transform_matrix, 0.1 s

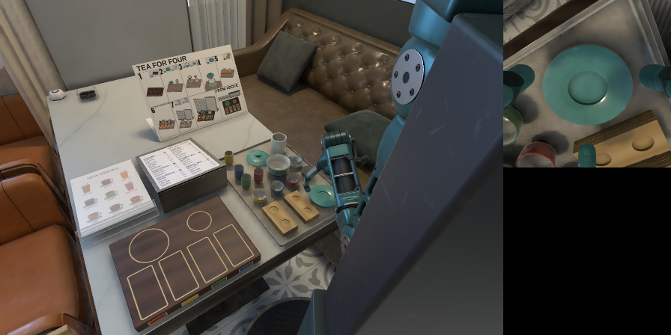R 385 23 51, 0 0 -100, -94 34 0, 100, tips 0 -59 152, 50 29 152, -50 29 152. Base. Camera -259 191 726, 72 8 -69, 13 -99 2
matrix: -0.338 -0.941 0.000 0.385 -0.941 0.338 -0.003 0.023 0.003 -0.001 -1.000 0.051; gripper: 0.100; thumb: 0.000 -0.059 0.152; index: 0.050 0.029 0.152; middle: -0.050 0.029 0.152
base: 0.000 0.000 0.000

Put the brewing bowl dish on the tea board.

matrix: -0.335 -0.942 0.000 0.384 -0.942 0.335 -0.007 0.023 0.006 -0.002 -1.000 0.029; index: 0.051 0.029 0.152; middle: -0.051 0.029 0.152
